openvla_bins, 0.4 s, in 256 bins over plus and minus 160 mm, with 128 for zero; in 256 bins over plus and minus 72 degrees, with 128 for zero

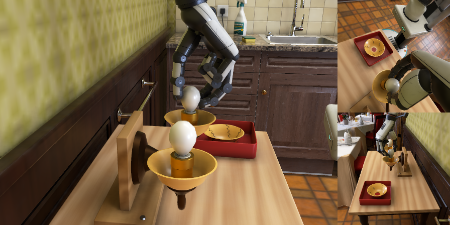R 48 -39 764, -34 91 23, 90 25 35, 35, tips 16 38 176, 35 94 178, 8 96 178, -15 61 79, -31 60 72. Camera 413, 1 -94 -33

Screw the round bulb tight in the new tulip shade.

128 128 128 129 124 127 69 123 110 132 130 136 130 128 139 132 128 128 128 128 128 128
